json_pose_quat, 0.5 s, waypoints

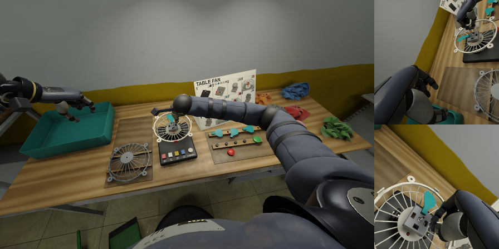R 560 -52 154, 0 0 -100, 100 6 0, 0, tips 15 41 123, 17 53 124, 6 43 73, -10 41 65, -22 39 59. L 530 298 305, 6 6 -100, -68 74 0, 26, tips 15 -19 124, 15 -76 125, 6 -44 74, -10 -40 66, -21 -39 60. Camera 125 -16 647, 62 -13 -77, -21 -98 0
{"right": {"position": [0.560, -0.052, 0.154], "rotation": [0.000, 0.686, 0.728, -0.002], "gripper": 0.000, "thumb": [0.015, 0.041, 0.123], "index": [0.017, 0.053, 0.124], "middle": [0.006, 0.043, 0.073], "ring": [-0.010, 0.041, 0.065], "little": [-0.022, 0.039, 0.059]}, "left": {"position": [0.530, 0.298, 0.305], "rotation": [0.039, -0.364, 0.931, 0.015], "gripper": 0.026, "thumb": [0.015, -0.019, 0.124], "index": [0.015, -0.076, 0.125], "middle": [0.006, -0.044, 0.074], "ring": [-0.010, -0.040, 0.066], "little": [-0.021, -0.039, 0.060]}}

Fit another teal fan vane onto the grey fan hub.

{"right": {"position": [0.544, -0.114, 0.169], "rotation": [0.001, 0.633, 0.774, -0.027], "thumb": [0.016, 0.050, 0.120], "index": [0.018, 0.045, 0.121], "middle": [0.006, 0.043, 0.071], "ring": [-0.010, 0.040, 0.062], "little": [-0.020, 0.040, 0.057]}, "left": {"position": [0.530, 0.299, 0.305], "ring": [-0.010, -0.041, 0.066]}}
